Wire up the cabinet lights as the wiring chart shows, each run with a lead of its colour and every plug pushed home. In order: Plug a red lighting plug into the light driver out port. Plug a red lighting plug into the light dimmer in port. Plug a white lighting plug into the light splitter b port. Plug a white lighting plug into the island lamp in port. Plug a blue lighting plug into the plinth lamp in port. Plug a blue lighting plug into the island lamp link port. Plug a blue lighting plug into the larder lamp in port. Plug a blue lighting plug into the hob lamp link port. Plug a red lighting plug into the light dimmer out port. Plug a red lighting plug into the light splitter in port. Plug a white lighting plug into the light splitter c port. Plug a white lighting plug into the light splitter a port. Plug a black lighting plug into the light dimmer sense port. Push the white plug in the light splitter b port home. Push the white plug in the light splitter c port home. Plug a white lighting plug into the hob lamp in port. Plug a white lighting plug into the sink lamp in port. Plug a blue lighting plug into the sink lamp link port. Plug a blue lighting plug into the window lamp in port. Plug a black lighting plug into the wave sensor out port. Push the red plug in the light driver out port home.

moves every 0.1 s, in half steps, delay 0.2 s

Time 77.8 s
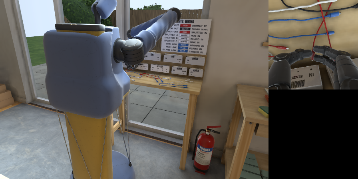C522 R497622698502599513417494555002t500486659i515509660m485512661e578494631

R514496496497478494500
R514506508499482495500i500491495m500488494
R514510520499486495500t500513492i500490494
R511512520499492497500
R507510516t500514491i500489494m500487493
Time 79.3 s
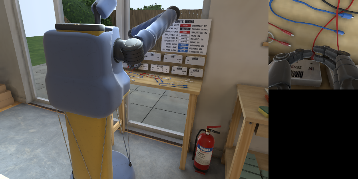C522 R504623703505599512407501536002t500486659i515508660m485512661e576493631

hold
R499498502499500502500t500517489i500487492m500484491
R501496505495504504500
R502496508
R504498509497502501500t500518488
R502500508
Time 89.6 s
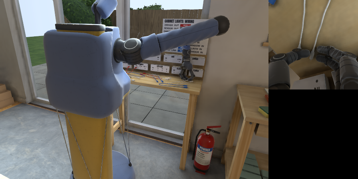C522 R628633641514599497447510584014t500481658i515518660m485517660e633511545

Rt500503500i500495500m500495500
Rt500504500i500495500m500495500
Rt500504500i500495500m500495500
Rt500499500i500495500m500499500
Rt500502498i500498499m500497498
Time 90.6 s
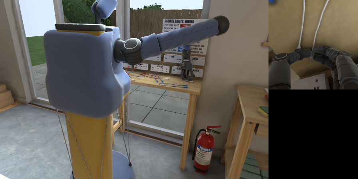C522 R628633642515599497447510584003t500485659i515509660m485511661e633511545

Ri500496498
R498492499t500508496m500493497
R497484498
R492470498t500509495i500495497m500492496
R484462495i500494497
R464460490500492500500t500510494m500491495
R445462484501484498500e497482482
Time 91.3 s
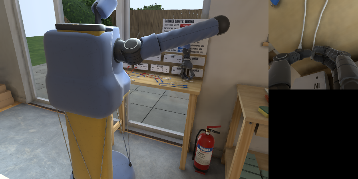C522 R627628641514599497447510584003t500485659i515509660m485511661e633510543

R424462479503480499500t500511494i500493496m500490495e496484479
R408464478503478502500e495482481
R399470487503476502500
R395474501503474502500t500512492i500492495m500489494
R394486519501474503500e487474541
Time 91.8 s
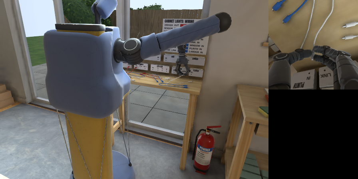C522 R606618637515599503433508574002t500485660i515509660m485511661e632505539

R396496534502474504500e482470559
R402502549502474504500t500513491i500491494m500487493e479472571
R413506560502474504500e478480577
R422512577504474505500t500514491i500490494e475486585
R437516584504474505500e476492581
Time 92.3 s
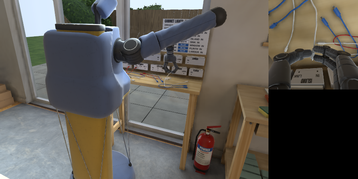C522 R583616646513599508419506558002t500485659i515509660m485511661e626497556

R449518586504476505500t500515490m500486492
R463520578505478503500t500516490i500489493
R477520563505480503500
R490516548505484503500e506532522
R501512531503488502500e514538508
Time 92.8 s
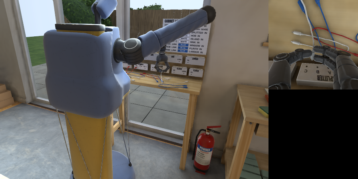C522 R569621667508599513408503539002t500486660i515509660m485511661e620496575

R503510515502492501500e513532501
R501506510502494501500
R500504504
R499502502
hold
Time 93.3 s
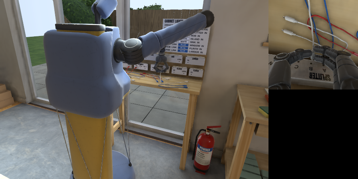C522 R569623673506599515405501530002t500486660i515509660m485511661e622502577

R497502501
hold
hold
R498500499
R499498502499502502500t500517488i500487492m500484491
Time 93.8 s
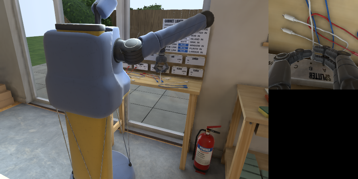C522 R569624673506599515405501530002t500486660i515509660m485511661e622503577

R501496505495506504500t500518488
R502496508494506503500
R503498511
R502500508
R502500508
R502500508
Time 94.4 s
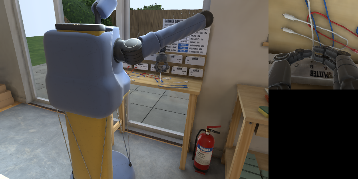C522 R570623675504599511406500533002t500486660i515509660m485511661e621503579

R502500508
R502500508
R501500510
R503500511
R504500514
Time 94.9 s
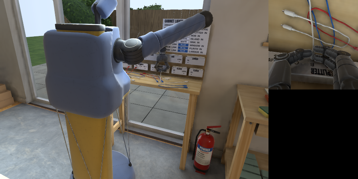C522 R571623677504599511406500533002t500486660i515509660m485511661e621503580

R504500516
R504500516
R498500499
hold
hold
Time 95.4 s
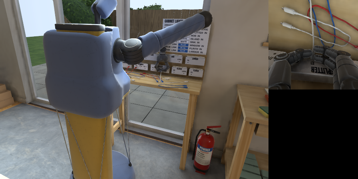C522 R572623678504599511406500533002t500486660i515509660m485511661e621503581

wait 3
Rm500484491
Rt500513491i500491494m500489493
Rt500502497i500502498m500499497
Rt500493500i500510499m500508498
Rt500491501i500512500m500510499
Rt500490501i500511501m500510500
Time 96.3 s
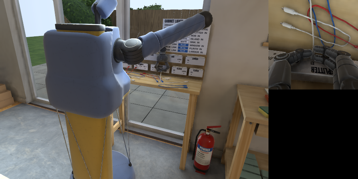C522 R572623678504599512406500533003t500486659i515510659m485512660e621503581

R497500498t500496500i500505501m500505501
Rm500501500
Rt500501499m500499500
hold
R497498498
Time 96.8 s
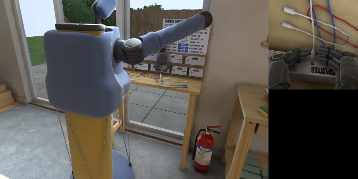C522 R572623678504599512406500533021t500478659i515521660m485521660e621503581

R495486492
R495474485
R504472474500506500500
R514478464500516500500
R533490452498526499500e519502451
R548500442498534499500e524508440
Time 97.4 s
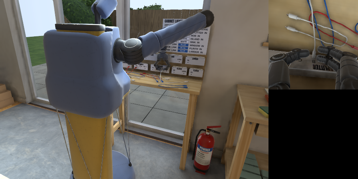C522 R574617672505599512409500540021t500478658i515521660m485521660e622502575

R559506431498540499500e529516427
R565508425498544499500e531522421
R567508421498546499500e532528414
R567508421498546499500e528528412
R570508421498548499500e524530412
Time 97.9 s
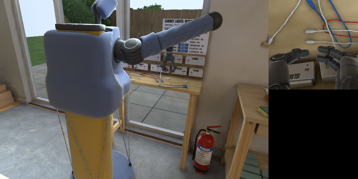C522 R591619653508599509431499572021t500478658i515521660m485520660e630507555

R570508421498546499500e520534414
R566512423498546499500e517536420
R562514430498544499500e514534425
R555522442498542499500
R543528458498536499500
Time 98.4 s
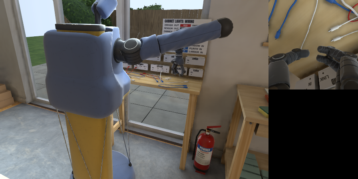C522 R608622634510599505463499593021t500478658i515521660m485520660e635516532

R527530479498528499500
R511528493498520499500
R503520499498512499500
R500512500500506500500
hold
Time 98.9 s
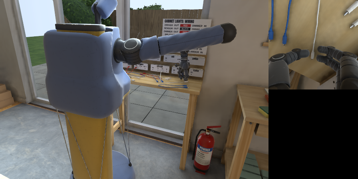C522 R615629629510599501486500599021t500478658i515521660m485520660e637521527

R498502499
hold
R498500499
hold
R501504498499500497500
R503506499
R504508500
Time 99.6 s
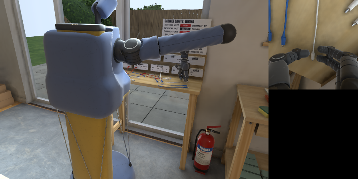C522 R616630629511599501487500599021t500478658i515521660m485520660e637522528

R504508500
R504510500
R504508500
R506508501
R504508500
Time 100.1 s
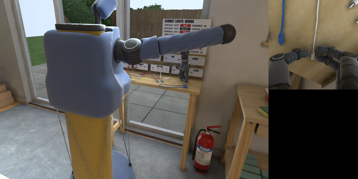C522 R617632629511599501487500599021t500478658i515521660m485520660e637523528

R504506500
R503504499
R502504501e499496502
R502506501
R497500498
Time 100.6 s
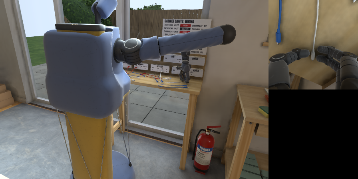C522 R619634630511599501487500599020t500478658i515520659m485520660e637523528

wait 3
Ri500500501
hold
Rt500505500i500496500m500495500
Ri500495500
R497500498i500495500
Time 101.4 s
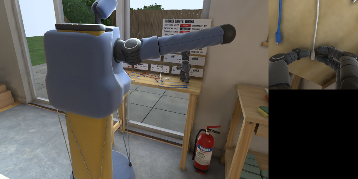C522 R619634629511599501487500599019t500478659i515520660m485520660e637523528

Rt500503500i500495500m500495500
Rt500503500i500495500m500495500
R497500501500502500500t500503500i500495500
Rt500504500i500495500m500495500
Rt500499500i500495500m500500501
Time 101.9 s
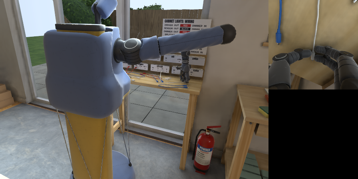C522 R619634629511599501487500599005t500485659i515512660m485512660e637523528

R497502498i500495500m500501500
Rt500501499i500499499m500499499
Rt500505498i500499498m500496498
hold
hold
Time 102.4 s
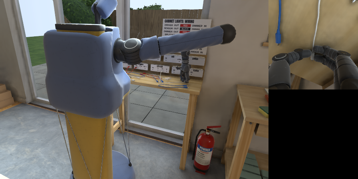C522 R619634629511599501487500599003t500485659i515510660m485512660e637523528

Ri500498499m500497499
R498502499
hold
hold
hold
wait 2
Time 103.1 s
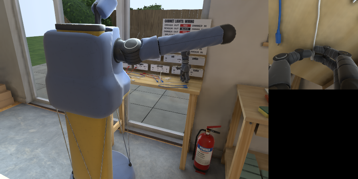C522 R619634629511599501487500599003t500485658i515510660m485512660e637523528

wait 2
Rt500503499
Rt500501499i500501500m500500499
Rt500498500i500505500m500503500
Rt500496500i500507500m500505500
Rm500505500
Ri500506501
hold
Ri500504502
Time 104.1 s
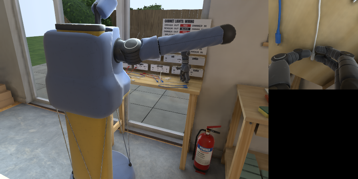C522 R619634629511599501487500599012t500482658i515516659m485517660e637523528

hold
Ri500503502
hold
hold
Ri500503502
Ri500503503
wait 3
Ri500503503
hold
hold
R496502500t500505500i500496501m500495500
Ri500495500
Ri500495500
Rt500504500i500495500m500495500
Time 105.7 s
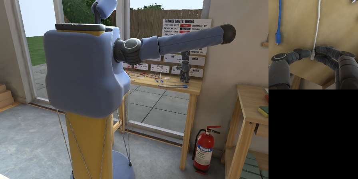C522 R618634629511599501488500599006t500485658i515513660m485514660e637523528

Rt500499500i500495500m500500501
Rt500498500m500501500
Ri500495500
Ri500495500
Ri500495500
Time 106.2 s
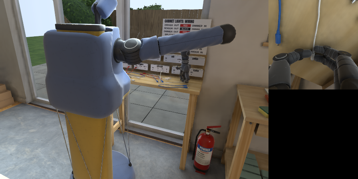C522 R618634629511599501488500599005t500484659i515508660m485514660e637523528

Rt500503499i500499499m500498499
Rt500505498i500499499m500497499
hold
Rm500497499
hold
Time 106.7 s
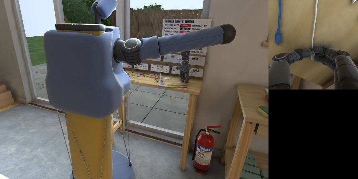C522 R618634629511599501488500599003t500485658i515507660m485514660e637523528

hold
hold
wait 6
R498494499
R497486498
R496474500
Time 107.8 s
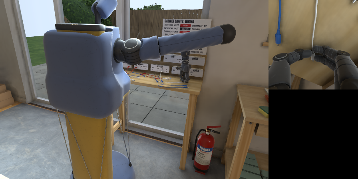C522 R618633629511599501487500599003t500485658i515508660m485513660e637523528

R494464503500498500500m500497499
R487460511500488500500
R476460516500476500500i500497499m500497499
R463460527501462498500t500504498i500497498m500496498e492470521
R453462537501450498500i500496498
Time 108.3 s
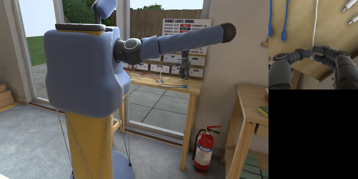C522 R615623632511599503475500597002t500485658i515508660m485513660e636520529

R440474546500444500500t500505498m500495498
R434488554500442500500t500506497i500495497
R431500554500442500500e490474557
R436508553502444501500t500507497m500494497e488476551
R453510549502452501500t500507496i500494497m500493497e490490548
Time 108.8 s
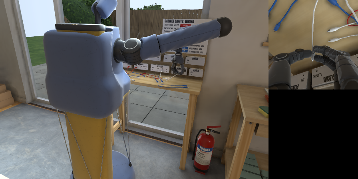C522 R601619644509599507434501575002t500486659i515508660m485513661e633511541

R471514546502460501500e494498538
R492516544502472501500
R506514541502480501500t500509495i500493496m500492496
R508510530502488501500
R505506519503492499500i500492495m500491495
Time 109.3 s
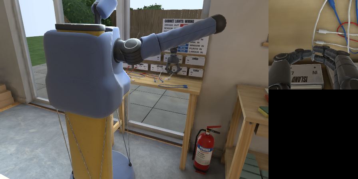C522 R595623658506599510413500549002t500486659i515507660m485513661e631509553

R503502511503496499500t500510494
R501502505t500511494i500491495m500490495
R501502503
hold
R498500499500498500500
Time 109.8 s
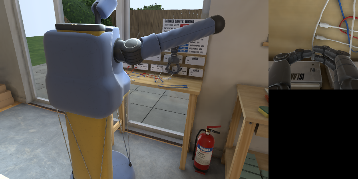C522 R596624660506599511411500546001t500486659i515507660m485513661e631510555

R498500499
hold
hold
hold
hold
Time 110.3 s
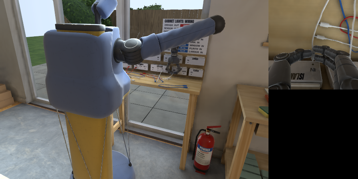C522 R596624660506599511411500546001t500486659i515507660m485513661e631510555

hold
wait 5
R499498502501498498500t500512493i500490494m500488494
R500496504504494498500
R500494507504492498500
R502496508t500513492m500488493
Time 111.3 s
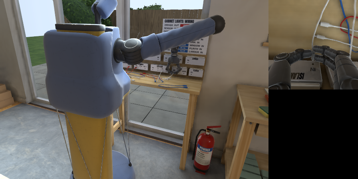C522 R597623661506599513410500543001t500486659i515507660m485513661e631510555

R504498509
R502500508
R502500508
R502500508
R502500508i500490494m500487493e499494502
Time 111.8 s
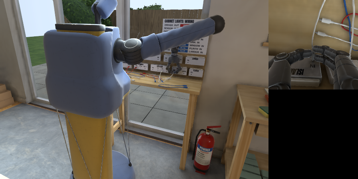C522 R598623663506599513409500542001t500487659i515506660m485513661e631510556

R503500511t500515491i500488493m500486492
R503500511t500516489i500487492m500485491
R504500514t500517489i500486492m500484491
R504500514i500486491
R505500512
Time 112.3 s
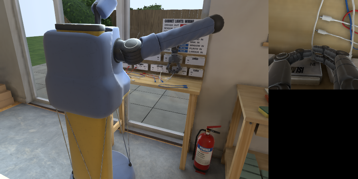C522 R599623665506599513409500542000t500487659i515506661m485513661e630509557

R505500515503500499500
R498500499500500500500
R498500499500500500500
hold
hold
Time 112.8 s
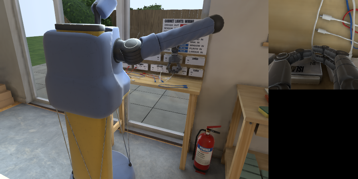C522 R599623665506599513409500542000t500487659i515506660m485513661e630509557

hold
hold
hold
R498500499
hold
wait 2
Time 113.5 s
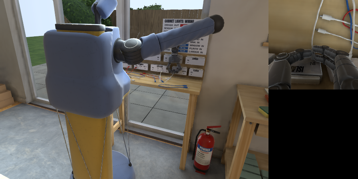C522 R599623665506599513409500542000t500487659i515506660m485513661e630510557

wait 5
Rt500512491i500492494m500488493
R497502498t500501496i500504498m500499497
R497502498503502499500t500492500i500512499m500507499
Rt500490501i500513499m500509499
R498500499500500500500t500490501i500513500m500510500
Rt500495500i500507501m500505500
Rt500499499m500501500
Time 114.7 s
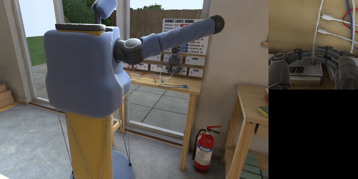C522 R599623665507599514409500542019t500478659i515519659m485520660e631510556

hold
R497498498t500501500
R495496497
R495488492
R494478487
R495474474500506500500
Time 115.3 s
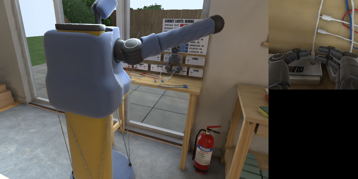C522 R598622665506599514409500542022t500477659i515522660m485521660e631510556

R496476460498512499500
R500488444497522498500
R504500430497532498500e507504457
R506506415497542498500e509510450
R506508404495546497500e511514442
